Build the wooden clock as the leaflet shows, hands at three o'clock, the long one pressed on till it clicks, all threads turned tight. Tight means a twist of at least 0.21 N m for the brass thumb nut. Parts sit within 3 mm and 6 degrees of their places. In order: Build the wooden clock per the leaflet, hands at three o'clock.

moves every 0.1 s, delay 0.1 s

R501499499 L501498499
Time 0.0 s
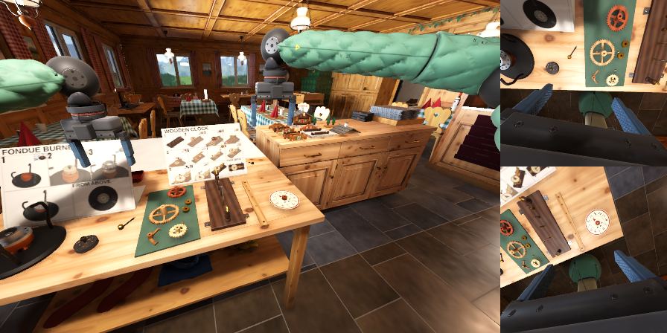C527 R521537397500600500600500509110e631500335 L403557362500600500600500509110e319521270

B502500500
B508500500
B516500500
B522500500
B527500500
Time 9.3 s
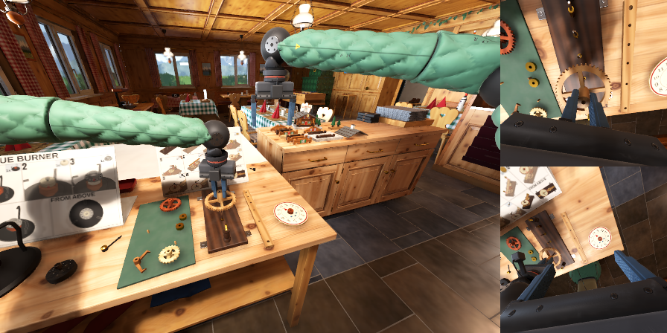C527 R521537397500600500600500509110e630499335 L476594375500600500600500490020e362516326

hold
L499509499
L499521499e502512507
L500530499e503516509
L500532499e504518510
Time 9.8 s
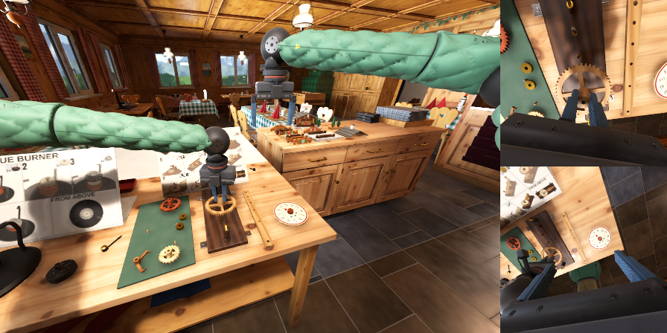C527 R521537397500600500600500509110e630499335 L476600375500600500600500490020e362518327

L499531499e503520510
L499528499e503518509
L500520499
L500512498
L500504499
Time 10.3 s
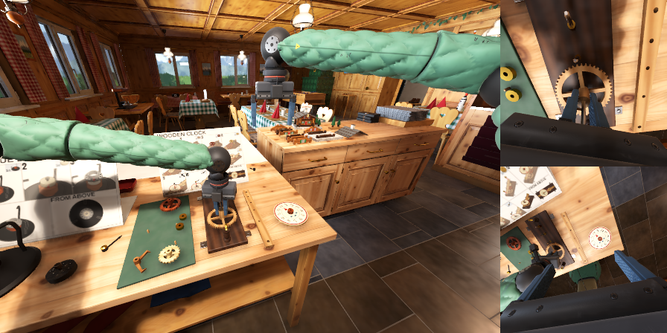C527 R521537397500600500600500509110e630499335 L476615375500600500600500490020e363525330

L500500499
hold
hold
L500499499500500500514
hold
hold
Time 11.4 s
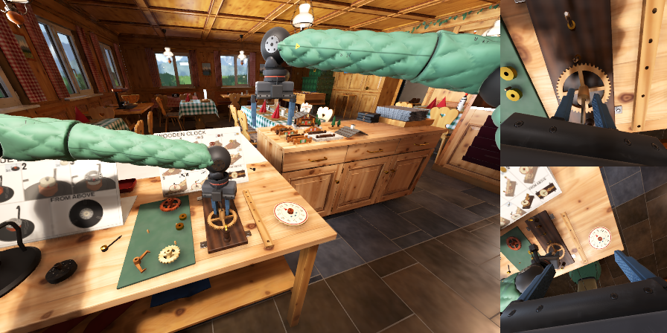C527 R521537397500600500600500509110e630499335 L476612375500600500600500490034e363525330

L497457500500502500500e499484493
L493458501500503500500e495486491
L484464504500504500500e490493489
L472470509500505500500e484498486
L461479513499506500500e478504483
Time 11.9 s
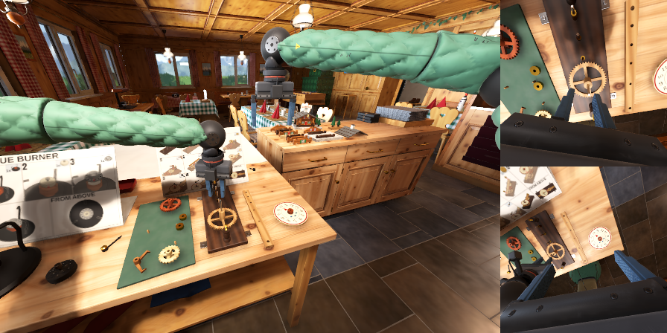C527 R521537397500600500600500509110e630499335 L472593377500600500599500485034e360516325

L454489514499506500500e476508482
L450498515500506500500
L452504515501505500500
L452510515500505500500
L454515515500506500500e482518488
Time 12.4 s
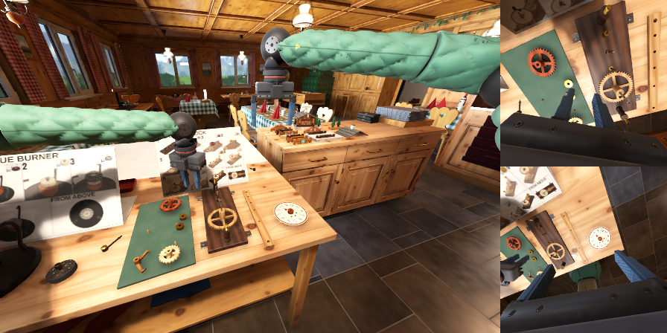C527 R521537397500600500600500509110e630500335 L448590385500600500597499475034e346521313

L456521515500506501500e485517490
L457525514501506501500e487519492
L463526512501505501500e489520494
L468525510500505500500e492519497
L477521507500505500500e496515500
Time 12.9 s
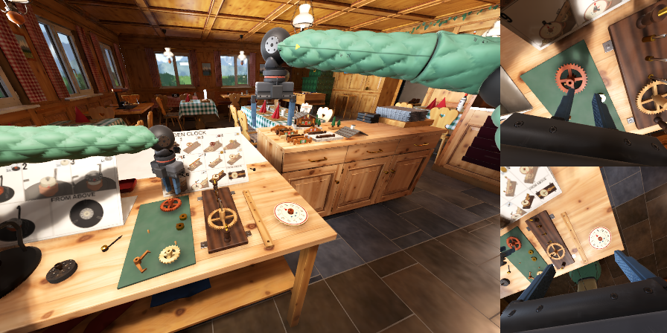C527 R521537397500600500600500509110e630499335 L426603393500600500594500465034e337529306

L485515504500504500500
L492509502
hold
hold
hold
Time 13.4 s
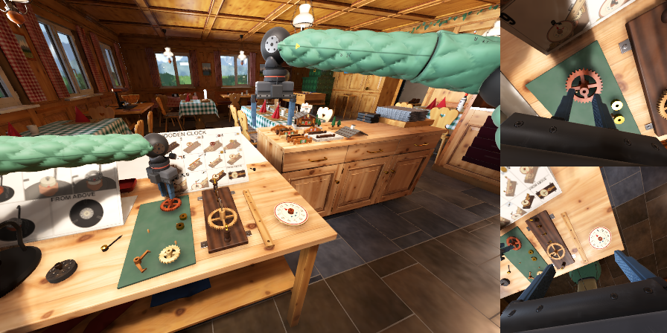C527 R521537397500600500600500509110e630499335 L420609395500600499592499461034e334534304

hold
hold
L502498499
hold
L502498499
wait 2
L501506499
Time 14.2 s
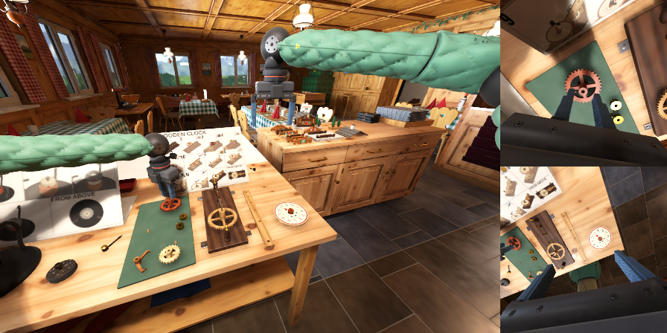C527 R521537397500600500600500509110e630499335 L420609395500600499592500461034e334534304

L501513499
L500516499
L500513499
L501509499
L501505499
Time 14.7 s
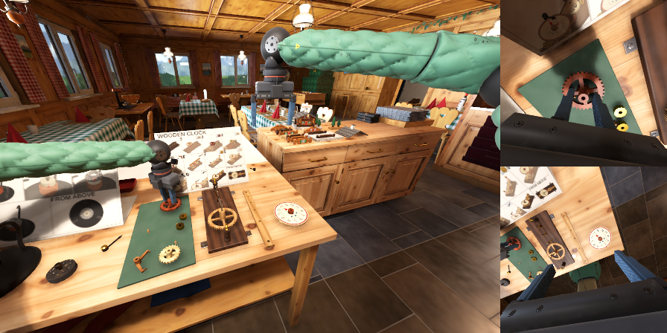C527 R521537397500600500600500509110e630499335 L420616395500600499592499461034e334537305

L501502499
hold
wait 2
L501499499501500501466
hold
L501498499500500500500
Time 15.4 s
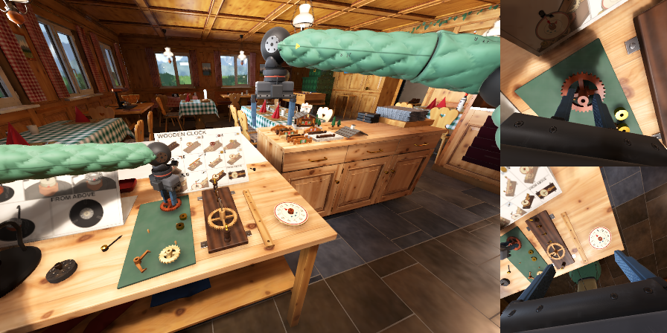C527 R521537397500600500600500509110e630499335 L420617395500600500592500461034e334537305

hold
hold
hold
L501494499
L502485499e505494505
L509474499500498500500e508488507
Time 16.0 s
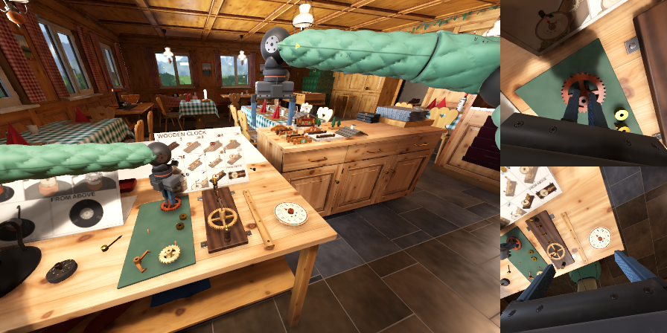C527 R521537397500600500600500509110e630499335 L420617395500600500592500461016e334537305

L520463498500497500500e512485511
L532460497500495500500e517484516
L541464496500493501500e522483521
L548472496500492500500e527484526
L553478496500492500500e531485529
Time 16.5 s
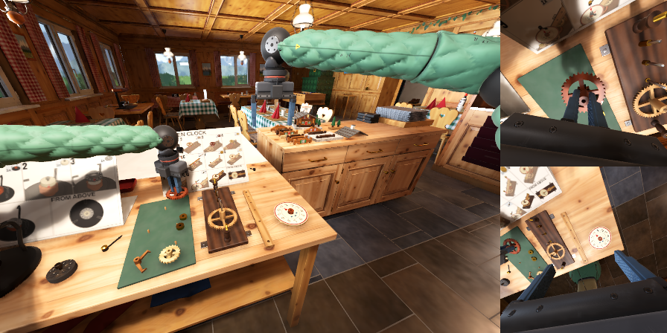C527 R521537397500600500600500509110e630499335 L432601394500600500595500468016e340528309

L556486495500492500500e534487531
L556494494500493500500e535493532
L553501494500493500500e534497531
L547508495500492500500e532502529
L537512496500493499500e527505524
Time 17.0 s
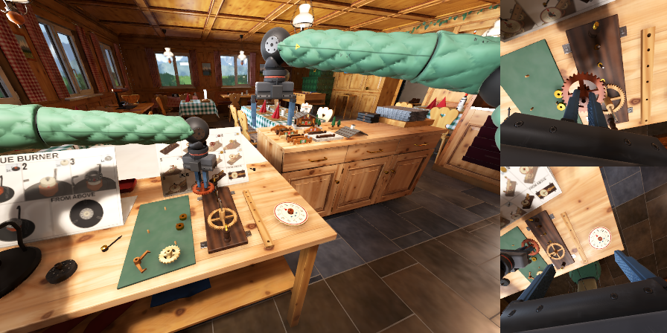C527 R521537397500600500600500509110e630499335 L460595392499600500598501482016e356521323

L525511497500495499500e520507518
L514507498500497499500e512505511
L505502498501498500500e507505507
Le503504504
L499498499500500500500
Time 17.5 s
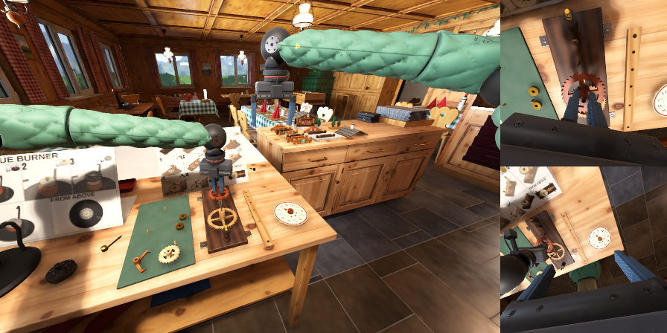C527 R521537397500600500600500509110e630499335 L472600391499600500600501490016e364521329

hold
hold
hold
hold
L498499498
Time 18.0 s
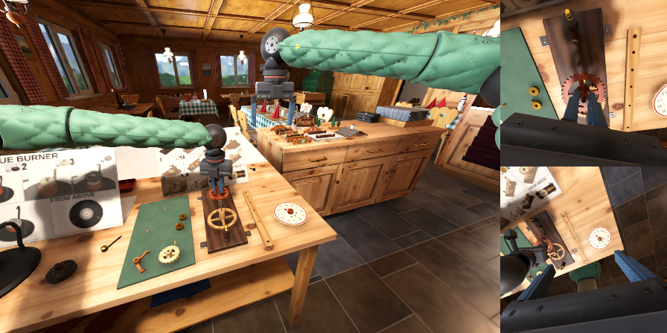C527 R521537397500600500600500509110e630499335 L472600391499600500600501490016e364521329

hold
hold
hold
L499499499
L499501499
L499503499
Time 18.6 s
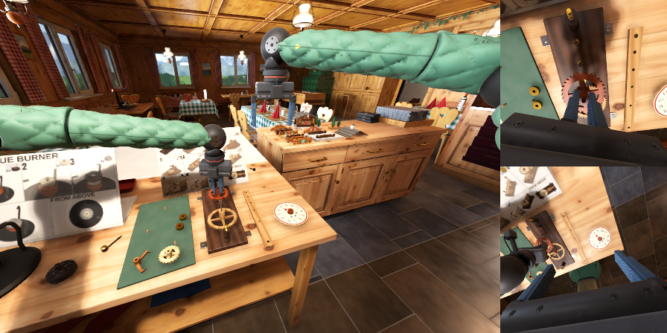C527 R521537397500600500600500509110e630499335 L471601391499600500600501490016e364521329

L500503499
L500503499
L500504499
L500504499
L500504499
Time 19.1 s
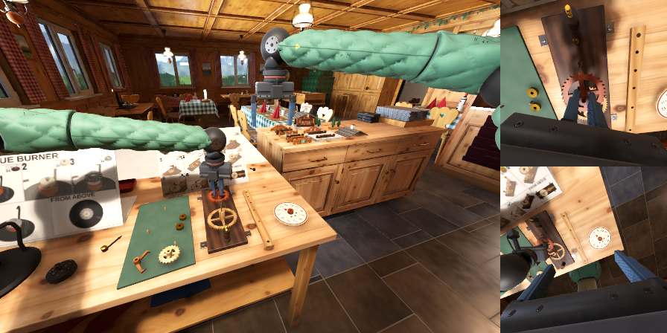C527 R521537397500600500600500509110e630499335 L471603391499600500600501490016e364523330

L499504499
L499504499
L500504499
L500504499
L500504499
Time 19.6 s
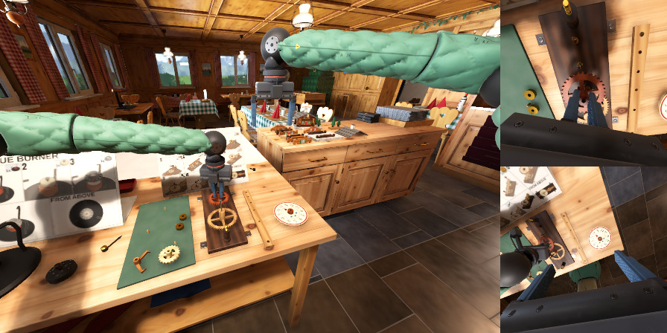C527 R521537397500600500600500509110e630499335 L471606391499600500600501490016e364524330

L500504499
L500504499
L499503499
L499504499e502504503
L500504499
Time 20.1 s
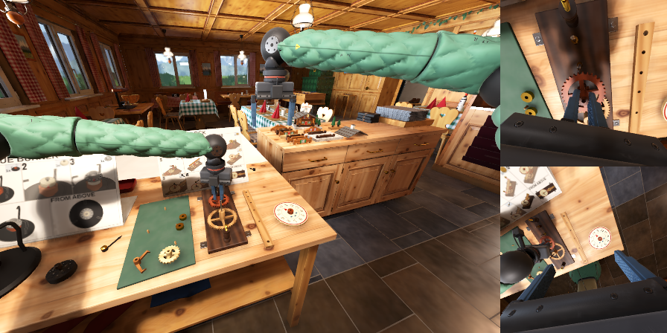C527 R521537397500600500600500509110e630499335 L471609391500600500600500490016e364526331

L500504499
L499504499
L499504499
L500504499
L500504499
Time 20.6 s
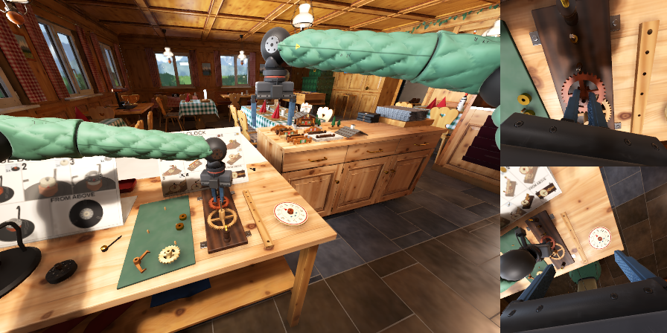C527 R521537397500600500600500509110e630499335 L471612391500600500600500490016e364527331

L500504499
L499504499
L499504499
L500503499
hold
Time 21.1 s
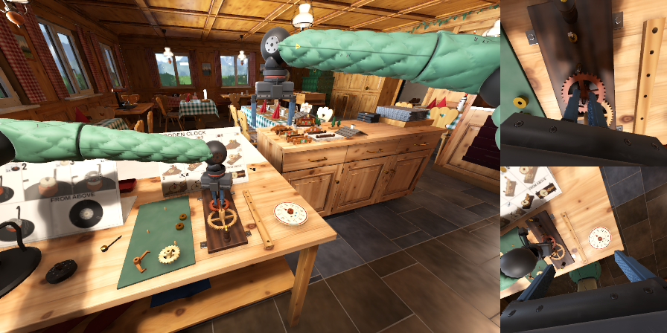C527 R521537397500600500600500509110e630499335 L471615391500600500600500490016e364528332

hold
L500499499500500500516
hold
hold
hold
L499497499
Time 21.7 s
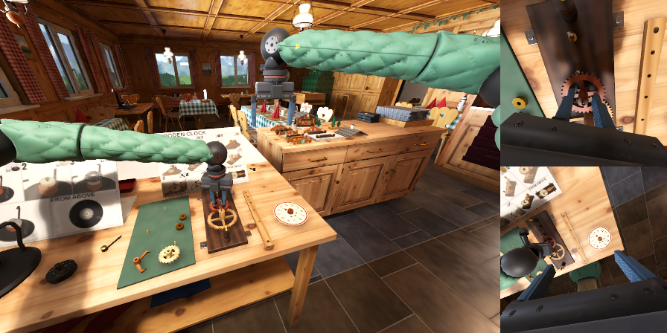C527 R521537397500600500600500509110e630499335 L471615391499600500600501490032e364529332

L499490499
L499481498e501494499
L498469495e500488496
L496462491e496486492
L491461484500501500500e490488488
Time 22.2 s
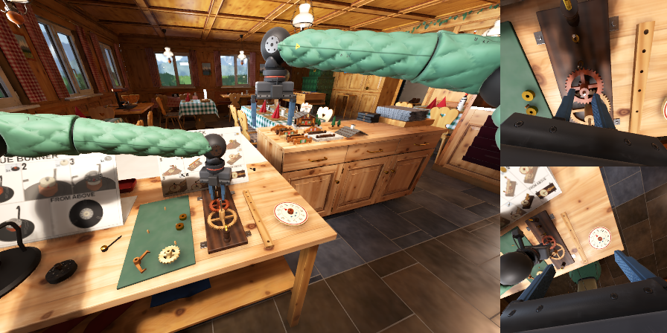C527 R521537397500600500600500509110e630499335 L471606389499600500600501490032e363525330

L487468476e484490484
L481477466500502500500e478494479
L477487458500502500500e472499475
L474497454500503500500e470505473
L474505453e470508473
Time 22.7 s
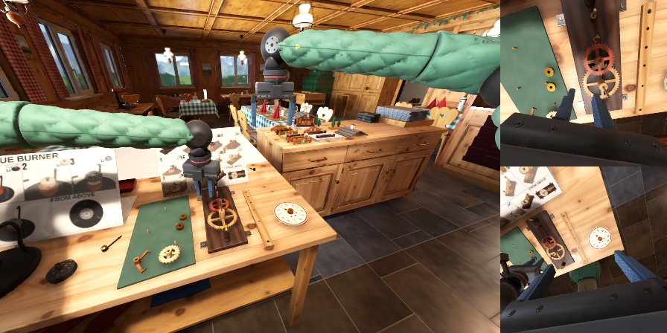C527 R521537397500600500600500509110e630500335 L462594374500600501599500487032e353519319

L475512454499502500500e471512474
L475516454499503500500e472515474
L477520456499503500500e474517475
L478522458499502500500e476518476
L480522463500502500500
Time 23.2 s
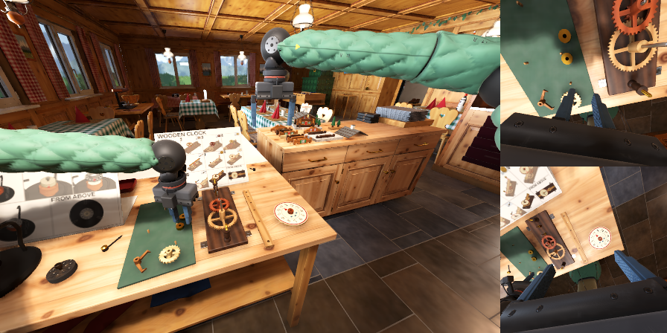C527 R521537397500600500600500509110e630499335 L449602351500600500598500482032e336523303

L483521468500503500500
L488517476
L493511485
L498506492
L500501497
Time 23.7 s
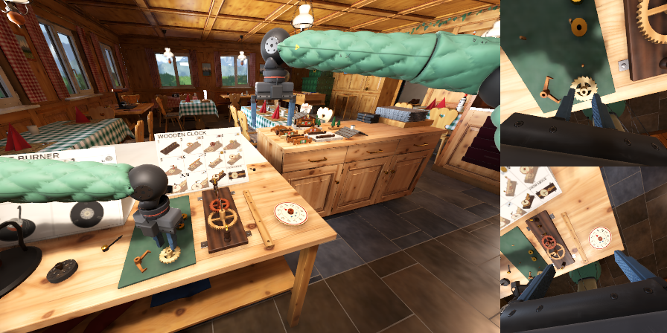C527 R521537397500600500600500509110e630500335 L442612338500600500598500480032e327531293

L501499499500501500500
hold
hold
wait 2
L502498500
hold
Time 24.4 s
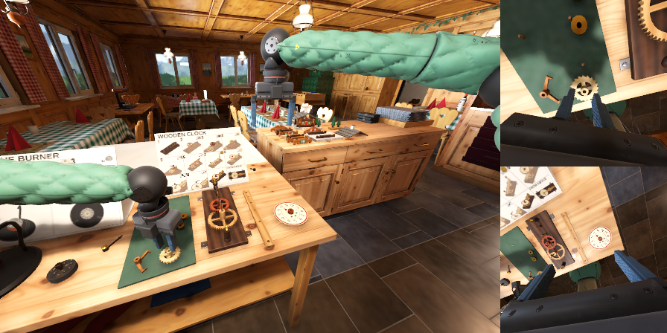C527 R521537397500600500600500509110e630500335 L442612338500600500598500479032e327532293

hold
hold
L501505499
L502511499
L502512499e504504508
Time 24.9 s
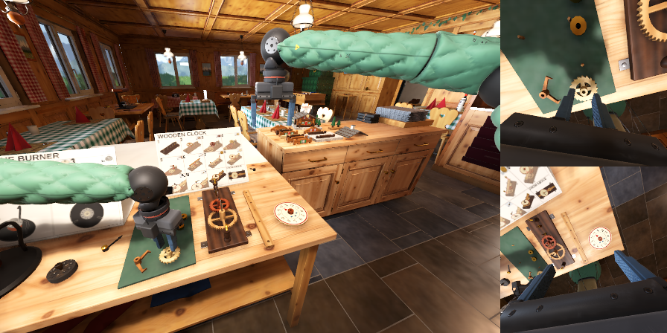C527 R521537397500600500600500509110e630500335 L442613338500600500598500479032e327532293

L501509500
L500506499
L500504499
hold
L501499499500501501500
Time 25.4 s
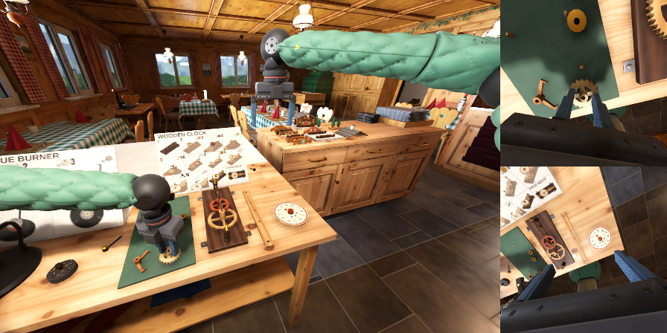C527 R521537397500600500600500509110e630500335 L442618338500600500598500479032e327534295

hold
L501499499500500500500
L501499499500500500468
L500498499500500500500
hold
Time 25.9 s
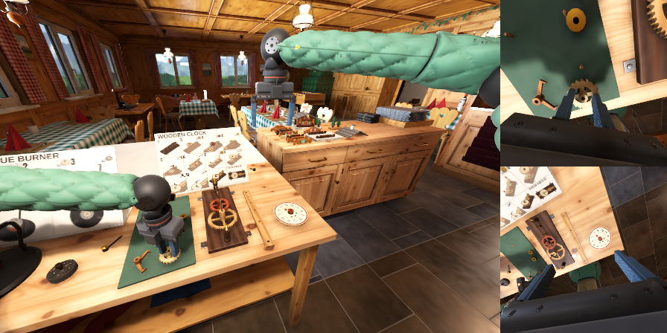C527 R521537397500600500600500509110e630500335 L442618338500600500598500478031e328534295

hold
L501498500
L502491500
L502482502
L505471509500499500500
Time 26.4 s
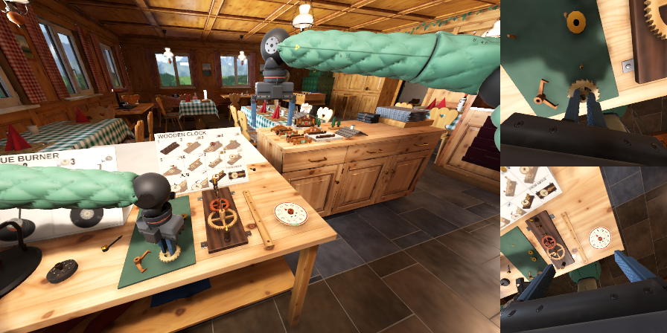C527 R521537397500600500600500509110e630500335 L442616338500600500598500478014e328533295

L508465518e510483509
L512464528500498500500e517480517
L516469536e521483524
L518474542500498500500e525487529
L519480545500498500500e527490531
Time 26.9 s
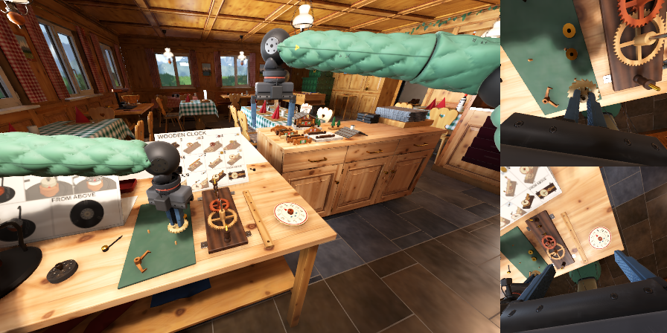C527 R521537397500600500600500509110e630500335 L448600352500600500598500481014e333524300

L519485547501497500500e530493533
L520489548501497500500e529496533
L520493548501498500500e531499534
L519498548501498500500e532502534
L519502548501498500500e532505533
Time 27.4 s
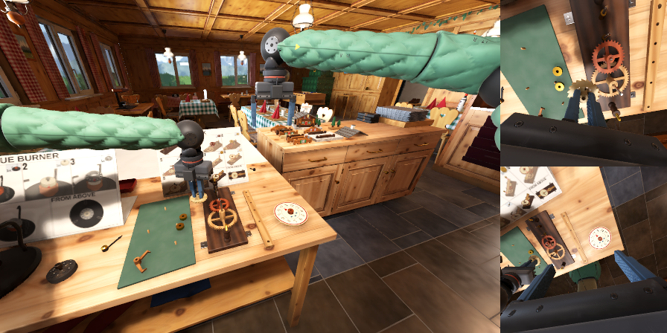C527 R521537397500600500600500509110e630500335 L458594378500600499599500485014e348519315

L519506548501498500500e533508533
L517511542501497500500e531511530
L513513535e526512525
L509512525501498500500
L506509516
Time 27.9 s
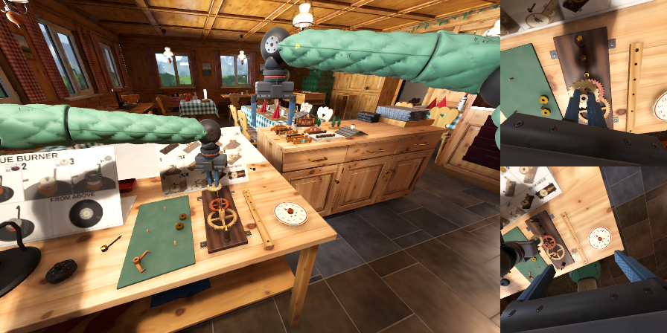C527 R521537397500600500600500509110e630499335 L467599400500600499599500489014e363521328

L503504506
L500501501
hold
hold
hold
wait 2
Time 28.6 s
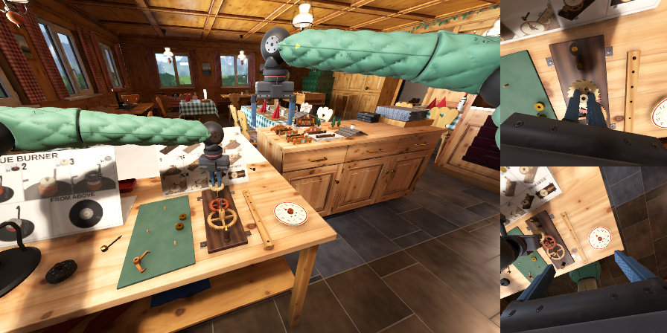C527 R521537397500600500600500509110e630499335 L468601403500600500599500490014e366523331

L498499498
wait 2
L500498499
hold
L500499499
L500501499
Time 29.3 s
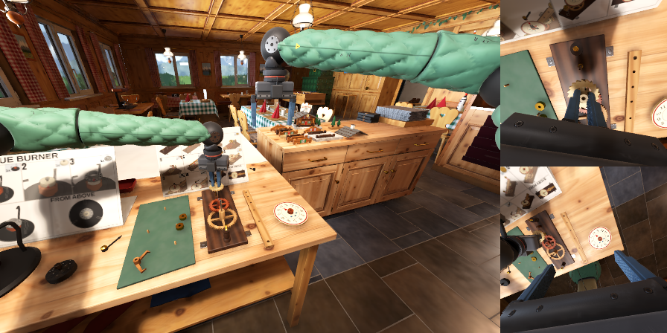C527 R521537397500600500600500509110e630499335 L468601403500600500599500490014e365523331

L500502499
L500503499
L500504499
L499505499
L499504499
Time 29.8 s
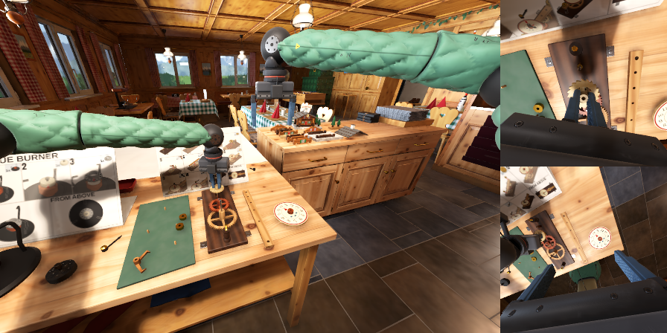C527 R521537397500600500600500509110e630499335 L468603403500600500599500490014e366524332

L500504499
L500504499
L500504499
L499504499
L499505499
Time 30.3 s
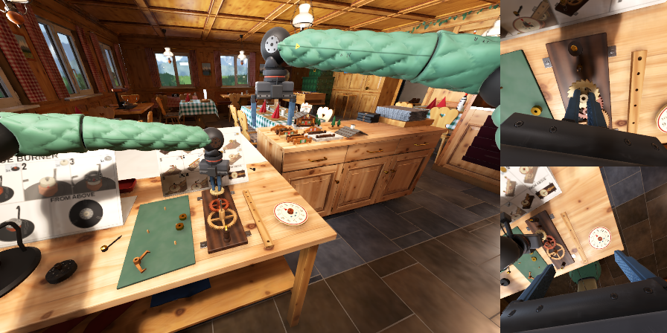C527 R521537397500600500600500509110e630499335 L468606403500600500599500490014e366526332

L500505499
L500504499
L500504499e505504505
L500505499
L500504499
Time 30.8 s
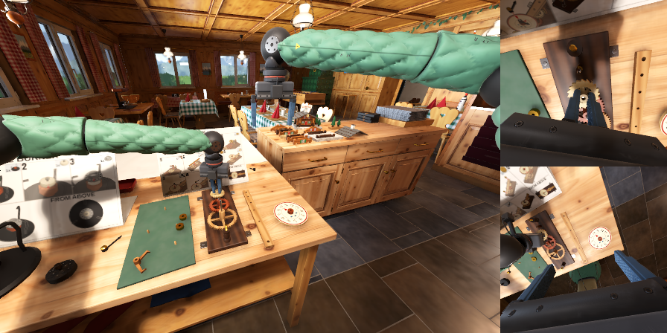C527 R521537397500600500600500509110e630500335 L468610403500600500599500490014e366527333

L500505499
L499505499
L499505499
L499503499
L500500499
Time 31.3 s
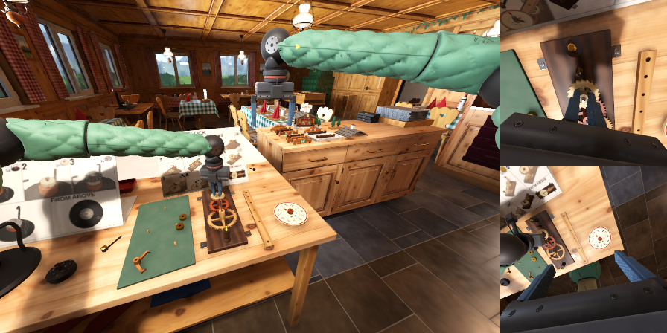C527 R521537397500600500600500509110e630499335 L468613403500600500599500490014e366529333

hold
hold
hold
L500500499500499500518
hold
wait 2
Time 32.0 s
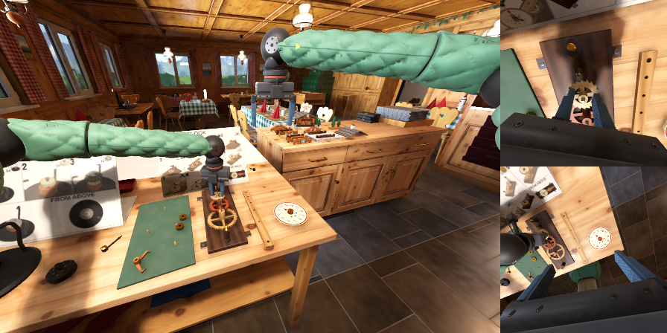C527 R521537397500600500600500509110e630499335 L468613403500600500600500491032e366529333

L499493499
L499486499
L498477496
L495469491500497500500e497488494
L489466483500491500500e491484488
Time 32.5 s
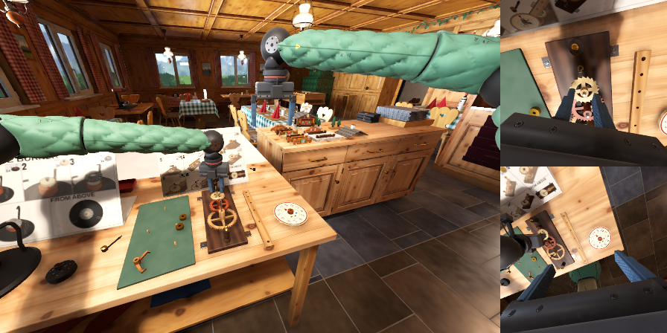C527 R521537397500600500600500509110e630499334 L467607402500600500600500491032e365527332

L483469474500484500500e484485482
L477477467500479500500e477490477
L473483461500477500500e473493473
L471490458500476500500e470496470
L471496457499476500500e470499470
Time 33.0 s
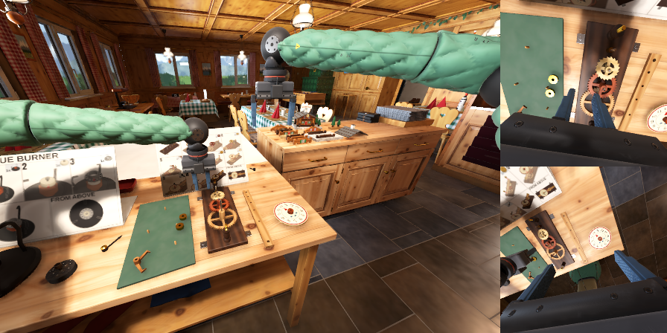C527 R521537397500600500600500509110e630499335 L457594386500600501597500524032e354518320

L470501456499475500500e469502468
L470504455499475500500e470505467
L471508456500476500500e471508467
L471510458500476500500e472511467
L471514457499475500500e473513466
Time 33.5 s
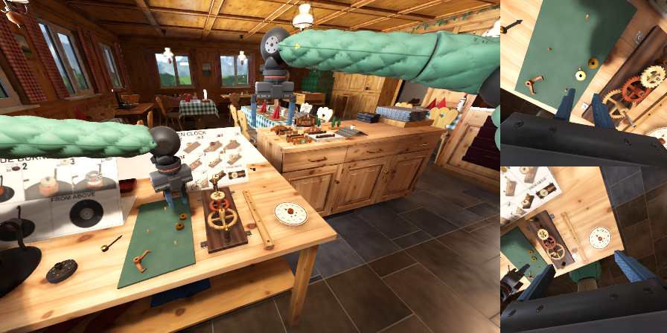C527 R521537397500600500600500509110e630500335 L441597364500600501577499564032e337518301

L473517458499475500500e475515467
L473519459499475500500e477517467
L474521461500476500500
L476523464500476501500
L480522468500476501500
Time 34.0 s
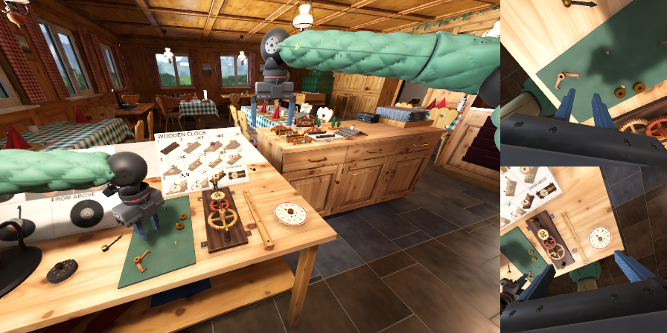C527 R521537397500600500600500509110e630500335 L426607343501600501541499591032e322526280

L485519475499478500500
L490513483499484500500
L495507490500491500500
L498503495500496501500
hold
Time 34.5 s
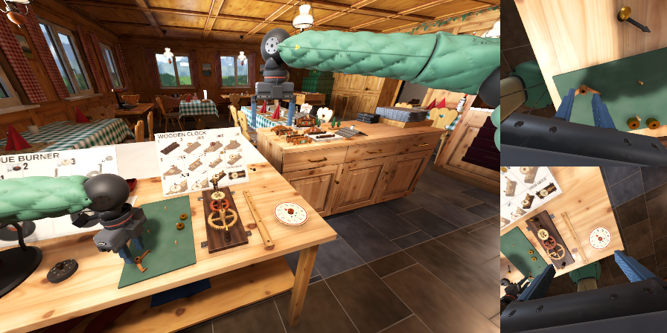C527 R521537398500600500600500509110e631500336 L420615334501600500512500599032e315535268

hold
hold
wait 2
L502498500
hold
L502498499
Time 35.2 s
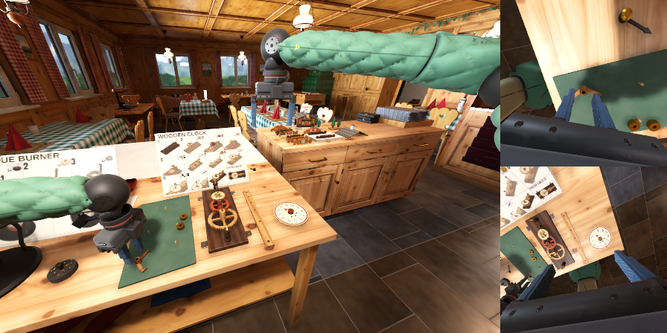C527 R521537398500600500600500509110e630500336 L420616334500600500512500599032e315535269

hold
L501498499
L501499499
L501505499e502499506
L501511499e502500507
L501511499
